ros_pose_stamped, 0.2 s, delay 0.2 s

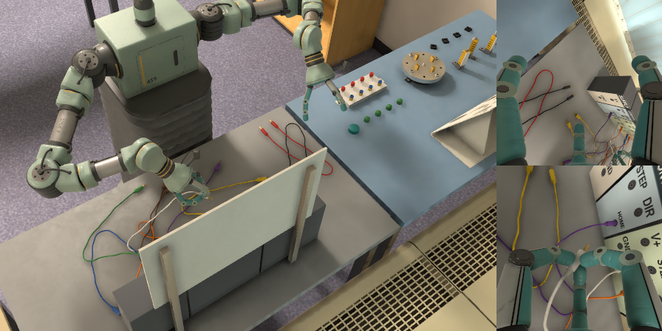R 502 -92 978, 46 51 -72, 80 -60 9, 9, tips 0 -15 132, 9 5 132, -11 8 132. L 509 380 1099, 73 -9 -67, 67 -7 74, 142, tips 0 82 147, 71 -41 147, -71 -41 147. Base. Camera 1300 -538 2317, -49 37 -79, 57 82 3
right_pose: {position: {x: 0.5019, y: -0.0919, z: 0.9776}, orientation: {x: -0.822, y: -0.430, z: -0.349, w: 0.129}}
right_gripper: {position: 0.0092}
right_thumb: {thumb_x: 0.0000, thumb_y: -0.0147, thumb_z: 0.1322}
right_index: {index_x: 0.0085, index_y: 0.0046, index_z: 0.1316}
right_middle: {middle_x: -0.0112, middle_y: 0.0075, middle_z: 0.1322}
left_pose: {position: {x: 0.5090, y: 0.3804, z: 1.0992}, orientation: {x: 0.680, y: 0.613, z: 0.266, w: 0.304}}
left_gripper: {position: 0.1421}
left_thumb: {thumb_x: 0.0000, thumb_y: 0.0820, thumb_z: 0.1466}
left_index: {index_x: 0.0711, index_y: -0.0410, index_z: 0.1465}
left_middle: {middle_x: -0.0711, middle_y: -0.0410, middle_z: 0.1465}
base: {forward: 0.0000, left: 0.0000, turn_left: 0.000}

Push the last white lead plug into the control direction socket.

right_pose: {position: {x: 0.5470, y: -0.0440, z: 0.9844}, orientation: {x: -0.879, y: -0.275, z: -0.377, w: 0.102}}
right_gripper: {position: 0.0000}
right_thumb: {thumb_x: 0.0000, thumb_y: -0.0067, thumb_z: 0.1272}
right_index: {index_x: 0.0080, index_y: 0.0046, index_z: 0.1318}
right_middle: {middle_x: -0.0042, middle_y: -0.0025, middle_z: 0.1242}
left_pose: {position: {x: 0.5090, y: 0.3806, z: 1.0991}, orientation: {x: 0.680, y: 0.613, z: 0.266, w: 0.304}}
base: {forward: 0.0001, left: 0.0000, turn_left: 0.000}
